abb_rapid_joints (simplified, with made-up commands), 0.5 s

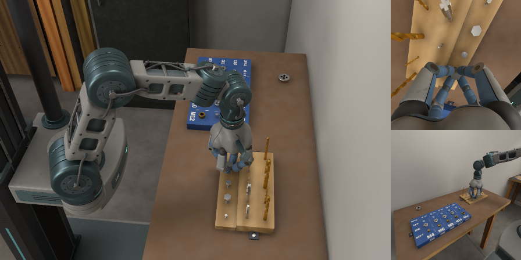R joints 64 -86 19 98 0 63 -135, 494 1 52, 0 0 -100, -93 38 0, 17, tips 0 -17 157, 17 0 157, 0 18 157, -17 0 158. Torso joints 545. Base. Camera 510 -789 980, -9 70 -71, 99 12 -2
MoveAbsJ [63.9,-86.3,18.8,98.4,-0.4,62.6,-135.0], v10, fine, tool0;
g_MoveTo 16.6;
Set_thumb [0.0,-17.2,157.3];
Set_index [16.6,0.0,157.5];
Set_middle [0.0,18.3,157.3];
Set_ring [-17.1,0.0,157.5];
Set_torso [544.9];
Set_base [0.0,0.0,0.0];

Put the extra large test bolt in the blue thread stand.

MoveAbsJ [57.1,-90.7,13.1,97.3,0.0,69.8,-134.5], v200, fine, tool0;
g_MoveTo 1.6;
Set_thumb [0.0,-9.7,153.8];
Set_index [4.6,0.0,151.4];
Set_middle [0.0,6.7,151.3];
Set_ring [-4.6,0.0,151.5];
